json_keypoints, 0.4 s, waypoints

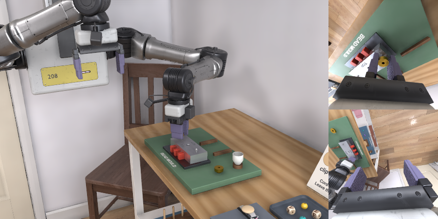R 592 24 324, 0 0 -100, 0 -100 0, 94. L 510 271 73, 0 0 -100, -63 78 0, 24. Camera 1488 -138 527, -89 33 -33, 36 93 -5
{"right": {"points": [591.6, 24.4, 444.2, 591.6, 81.4, 324.2, 591.6, -32.6, 324.2]}, "left": {"points": [509.7, 271.5, 193.4, 496.1, 288.5, 73.3, 524.0, 254.1, 73.5]}}

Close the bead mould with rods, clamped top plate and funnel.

{"right": {"points": [591.6, 24.3, 444.2, 591.5, 81.3, 324.2, 591.5, -32.7, 324.2]}, "left": {"points": [509.2, 270.3, 192.3, 513.9, 287.2, 72.4, 505.6, 254.4, 72.3]}}
